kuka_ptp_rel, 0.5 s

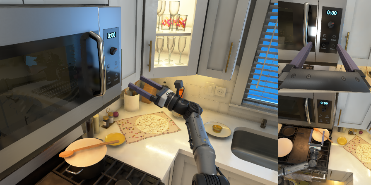R joints 21 2 -3 88 -73 -66 -94, 460 48 594, 68 67 29, 71 -71 0, 80. Camera -237 256 887, 87 -27 -42, -28 -96 3

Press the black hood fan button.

END
